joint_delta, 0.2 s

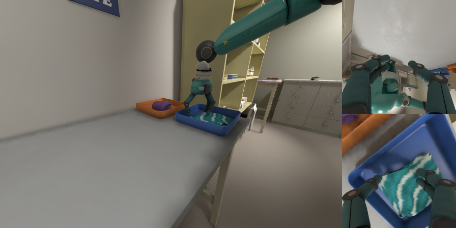R joints 58 106 -59 111 -94 61 -31, 417 -499 36, 13 -13 -98, -50 -86 4, 75, tips 0 -47 146, 12 45 147, -12 45 147. L joints 112 50 -90 35 -47 115 -38, 557 248 199, -48 -35 -80, 61 -80 -2, 40, tips 0 29 145, 12 -28 147, -12 -29 147. Torso joints 428. Base. Head -46 20. Camera 167 -67 203, 65 -68 -34, -72 -70 0

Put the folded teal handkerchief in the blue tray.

R499493499497492505504501t500500500i500500500m500500500 L500499500499500500500501t500500500i500499500m500500500 B500500500
